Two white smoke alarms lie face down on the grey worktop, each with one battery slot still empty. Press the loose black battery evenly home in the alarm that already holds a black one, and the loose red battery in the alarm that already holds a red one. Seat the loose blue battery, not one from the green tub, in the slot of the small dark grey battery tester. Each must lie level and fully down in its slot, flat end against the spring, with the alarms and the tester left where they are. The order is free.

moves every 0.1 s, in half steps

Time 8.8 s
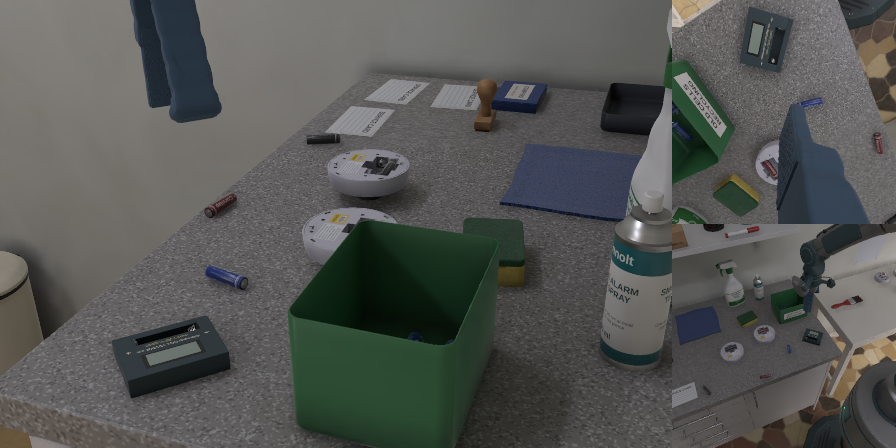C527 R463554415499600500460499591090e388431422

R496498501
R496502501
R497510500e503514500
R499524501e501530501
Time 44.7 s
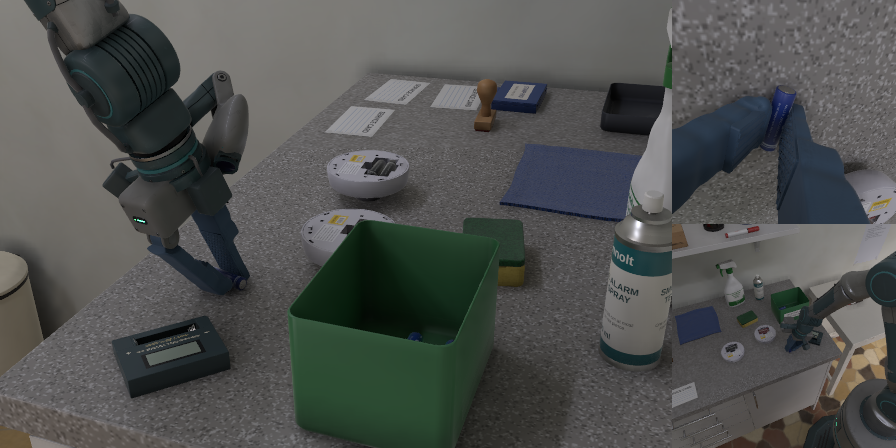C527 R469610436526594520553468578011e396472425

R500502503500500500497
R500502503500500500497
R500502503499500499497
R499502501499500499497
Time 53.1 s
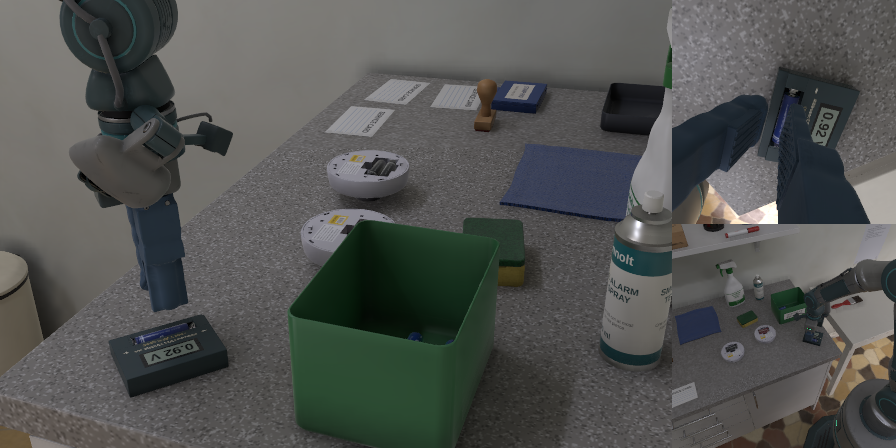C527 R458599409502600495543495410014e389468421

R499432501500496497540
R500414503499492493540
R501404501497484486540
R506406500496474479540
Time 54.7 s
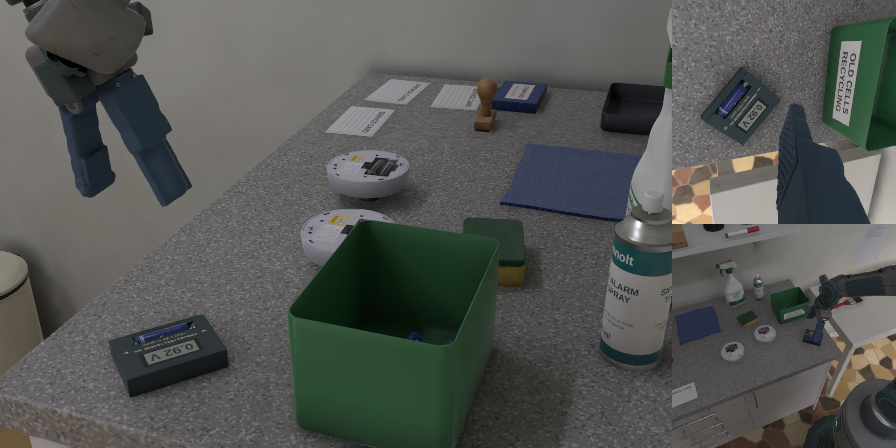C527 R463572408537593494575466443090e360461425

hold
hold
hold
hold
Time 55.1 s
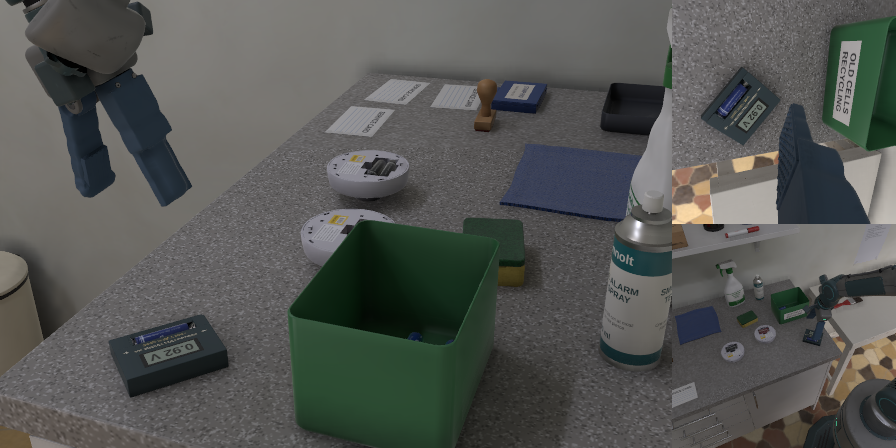C527 R463572408537593494575466443090e360461425

done
